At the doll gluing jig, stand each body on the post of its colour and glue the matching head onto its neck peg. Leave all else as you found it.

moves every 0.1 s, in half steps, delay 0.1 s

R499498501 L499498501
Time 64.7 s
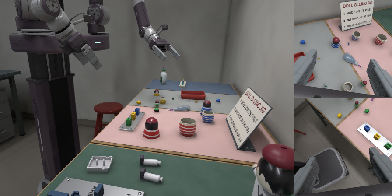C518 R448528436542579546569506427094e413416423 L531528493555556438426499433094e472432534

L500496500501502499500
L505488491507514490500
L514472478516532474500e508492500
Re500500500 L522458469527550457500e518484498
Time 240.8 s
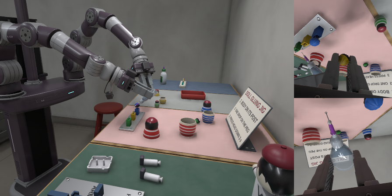C518 R505556430588547503497500600038e393501445 L503561455528582450587500549018e436479515

R496506499 L460520518500464500500
R497502500 L466518517500468500500
R497500500 L474514514501474501500
L485506508501486501500
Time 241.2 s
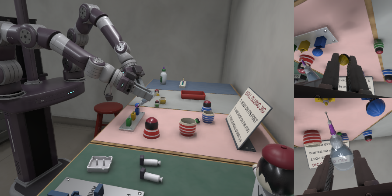C518 R505557429588547503497500600038e393503445 L495565459540582459572500570018e428475515

R499498501 L493502502
hold
hold
hold
R497498503
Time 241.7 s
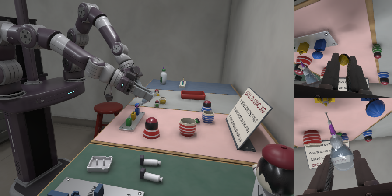C518 R505557430588547503497500600038e393503445 L494566459542582461569500572018e427474514

hold
hold
R499498501
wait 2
R500498500500500500508
R501500499
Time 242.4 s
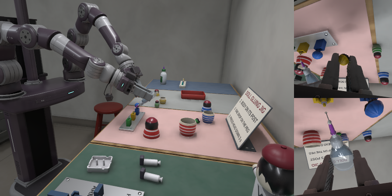C518 R505557430588547503497500600038e392503445 L494566459541582461569500572018e427474514

hold
hold
hold
hold
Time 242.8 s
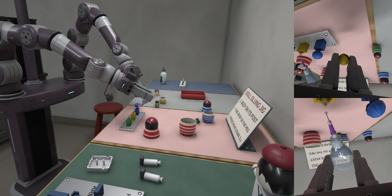C518 R505558430588547503497500600038e393503445 L494566459541582461569500572018e427474514

hold
hold
hold
hold
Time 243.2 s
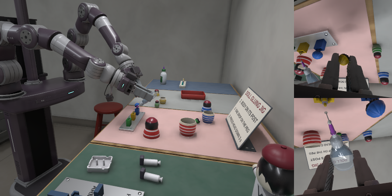C518 R505558430588547503497500600038e393503445 L494566459541582461569500572018e427474514

hold
hold
hold
hold
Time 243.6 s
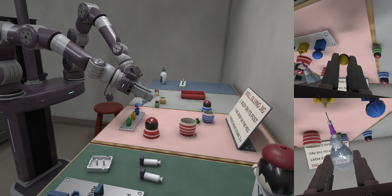C518 R505558430588547503497500600038e393503445 L494566459541582461569500572018e427474514

hold
hold
hold
R497496500500500500509
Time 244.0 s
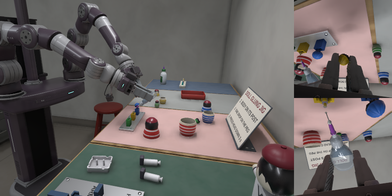C518 R505558430588547503497500600038e393503445 L494566459541582461569500572018e427474514

hold
R499498501
hold
hold
hold
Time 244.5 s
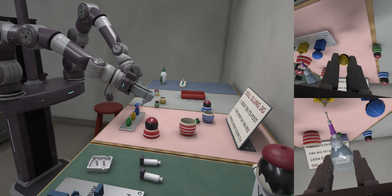C518 R505558430588547503497500600038e393503445 L494566459541582461569500572018e427474514

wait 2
R501486499
R504474496
R498468485500504506500
R487466470499508513500 L499496499
R468474452501510520500 L496486486500502500500
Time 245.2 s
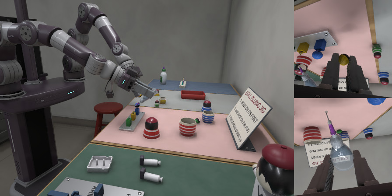C518 R506553428588548502498500600038e394498445 L494566459541582461569500572018e427474514

R451486438501514525500 L496474472501504501500
R444494431502516528500 L492466452501508501500
R442496430502516528500 L488464436500512503500
R442500432503516530500 L483480417502514504500
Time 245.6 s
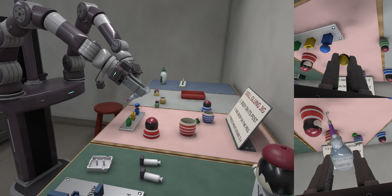C518 R497549415577563494508500600038e394483440 L493562453540583460571500570018e426473512

R442500432503518530500 L478498405504516504500
R442500432506518529500 L478520416503514503500
R443498435506518529500 L481534437501512501500
R449498446504516525500 L485536460
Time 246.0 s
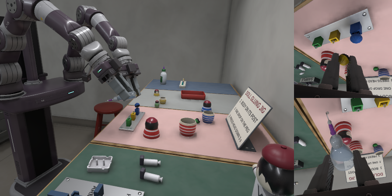C518 R485549400561578488520499598038e392477436 L489561435533585459578500562018e428479503

R458498457504514522500 L490530478499504501500
R467498468504510517500 L495516493
R477496477502506513500 L500504500
R488496489
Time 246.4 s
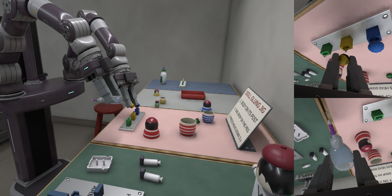C518 R475549390546588486530500595038e391478432 L487568428530586458581500559018e430484498

R496498499
L499498501
hold
hold
hold
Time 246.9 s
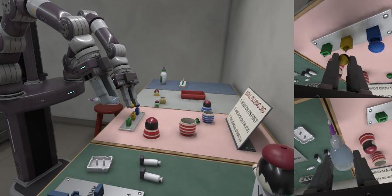C518 R474549389543589486531500595038e392479431 L488568428530586458581500559018e430484498

R500498503
R502498504
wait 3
L503502500
L507508498
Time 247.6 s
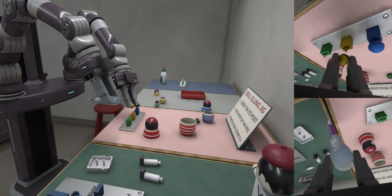C518 R474549389543589486531500595038e392479431 L488568428530586458581500559018e430484498

L507510498
L503508500
L501506501
L499504501
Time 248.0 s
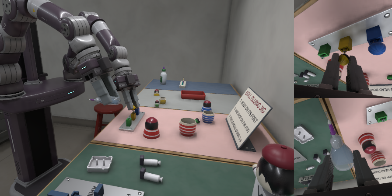C518 R474549389543589486531500595038e392479431 L489570428530586458581501559018e431486497

L499504501
L499504501
L499504501
hold
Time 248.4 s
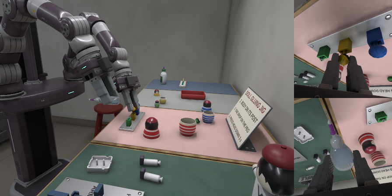C518 R474549389543589486531500595038e392479431 L489572427530586458581500559018e431486496

hold
hold
L500502503
L500504503
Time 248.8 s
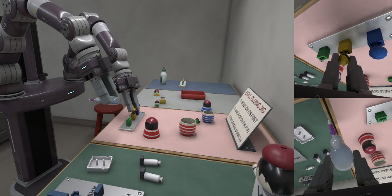C518 R474549389543589486531500595038e392479431 L489572427530586458581500559018e431486496

hold
hold
hold
hold
hold
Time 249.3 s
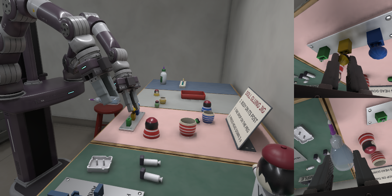C518 R474549389543589486531500595038e392479431 L489572427530585458581500559018e432487496

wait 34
L499498501
L499492501
hold
L497494503
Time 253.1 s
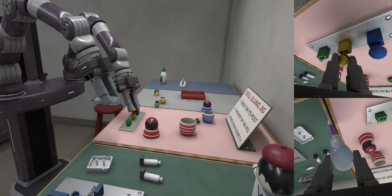C518 R474549389543589486531500595038e392479431 L489572427530586458581500559018e431486496

hold
hold
L499502501
L499506501
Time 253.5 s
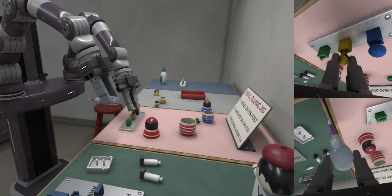C518 R474549389543589486531500595038e392479431 L489571428530586458581500559018e431486497

hold
L499500501500500500526
hold
hold
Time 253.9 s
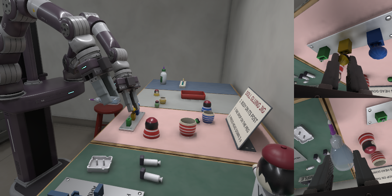C518 R474549389543589486531500595038e392479431 L489572427530586458581500559020e431486496

hold
hold
hold
L500490503
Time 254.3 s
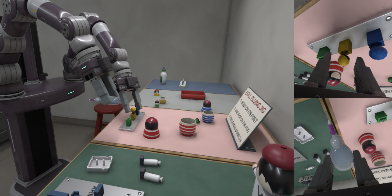C518 R474549389543589486531500595038e392479431 L489572427530586458581500559044e431487496

L500480503
L499472501
L499466501
L499466501
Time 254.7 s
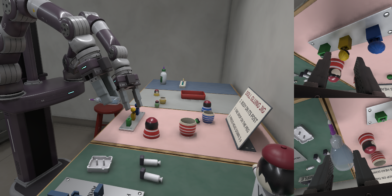C518 R474549389543589486531500595038e392479431 L489569428530586458581500559044e431485497

L502468507
L510462519499496499500
L519460533497492497500
L531472555496486496500
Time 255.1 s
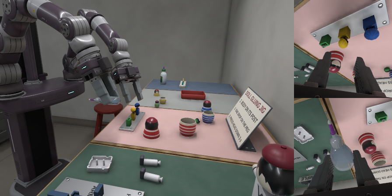C518 R474549389543589486531500595038e392479431 L490561429531585458580500560044e429482500

L544486574497480495497
L549494587495478493500
L548496594494476492500
L542500597495476493497
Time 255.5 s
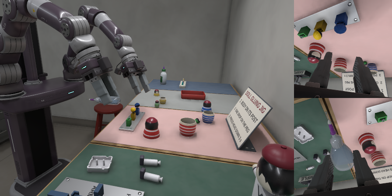C518 R474549389543589486531500595038e392479431 L499557444540582460571500570041e429477508

L539500597495476493500
L535504599495474493500
L531506597495476490500
L525510589497478492500
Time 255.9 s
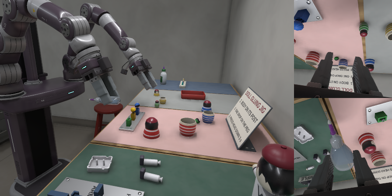C518 R474549389543589486531500595038e392479431 L508558465551578465557500582038e429474517

L518512575497482495500
L513512557498486496500
L509512541500490497500
L504508522
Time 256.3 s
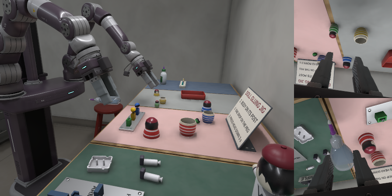C518 R474549389543589486531500595038e392479431 L512560480559575470545500589038e430473522

hold
L499500504500500500500
hold
hold
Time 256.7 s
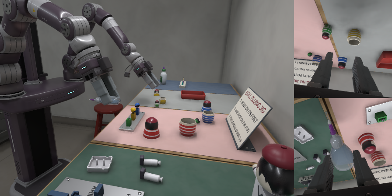C518 R474549389543589486531500595038e392479431 L513562483560574471544500590038e430473523

B506496500
B516491500
B527485500
B537479500
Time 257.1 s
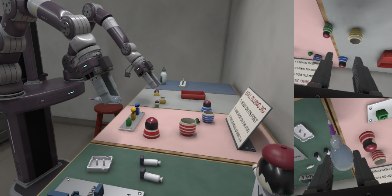C518 R475548387543589485531501595038e394479428 L514561481560574471544500590038e432473519

B545474500
B550471500
B553469500
B554469500
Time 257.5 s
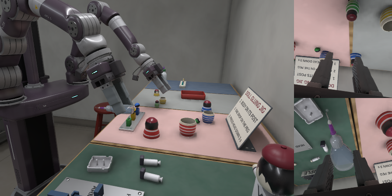C518 R488549368543589485531501595038e406479410 L526562461560574471544500590038e444473501

B552471500
B547473499
L496496504 B540477499
B531482500
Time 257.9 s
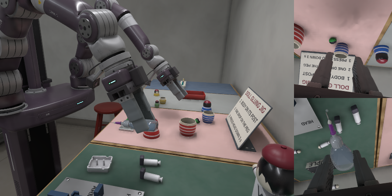C518 R502550345543589486531500595038e419479388 L540562439560575471544500590038e458473479

B521488500
B510494500
hold
hold
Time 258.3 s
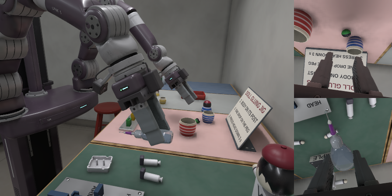C518 R507549335543589486531500595038e425478378 L546562429560575471544499590038e463472469

hold
hold
hold
hold
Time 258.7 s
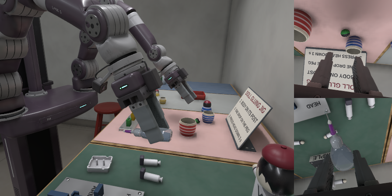C518 R507549335543589485531500595038e425479378 L546561429560574471544500590038e463473469

hold
L500504500495498490497
L503512497491496484500
L505518494491490484500
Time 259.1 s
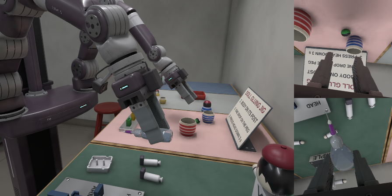C518 R507549335543589485531500595038e425479378 L546562429562572470543500590035e464473469

L505522494494482489500
L507524495498476493500
L505526497501472499500
L505524497500468503497
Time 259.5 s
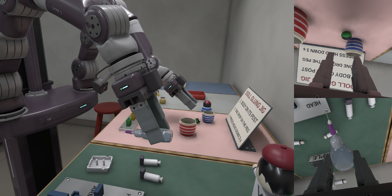C518 R507549335543589485531501595038e425479378 L548567428572565476532500595035e466476464

L504522498500466503500
L503518500500468506500
L501514499500470506500
R499498501 L500510500499476504500
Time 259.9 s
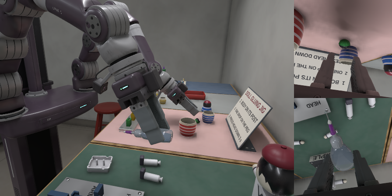C518 R507549335543589485531501595038e425479378 L549572427574567494508500600032e469481457

L500506500499484504500
hold
L499500501500498500500
hold
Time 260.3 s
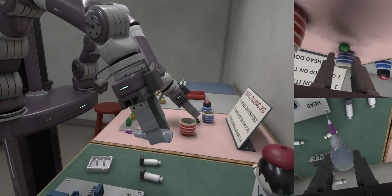C518 R507549335543589485531500595038e425479378 L550574427572570503496500600032e470483453

L499498501
L500500500
L507510501
L511522502
